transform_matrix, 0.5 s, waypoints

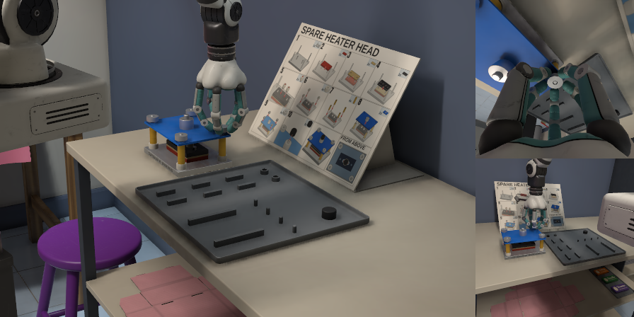R 590 119 96, 0 -1 -100, -29 -96 1, 29, tips 0 -23 146, 22 -7 146, 13 18 146, -13 17 147, -20 -7 147. Base. Camera -484 -1125 645, 63 69 -36, 74 -67 1
matrix: 0.956 -0.294 0.000 0.590 -0.294 -0.956 -0.006 0.119 0.002 0.006 -1.000 0.096; gripper: 0.029; thumb: 0.000 -0.023 0.146; index: 0.022 -0.007 0.146; middle: 0.013 0.018 0.146; ring: -0.013 0.017 0.147; little: -0.020 -0.007 0.147
base: 0.000 0.000 0.000

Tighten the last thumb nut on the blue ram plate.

matrix: 0.717 0.697 -0.003 0.590 0.697 -0.717 -0.001 0.119 -0.003 -0.001 -1.000 0.096; gripper: 0.035; thumb: 0.000 -0.026 0.147; index: 0.023 -0.008 0.146; middle: 0.015 0.020 0.146; ring: -0.015 0.020 0.147; little: -0.024 -0.008 0.147
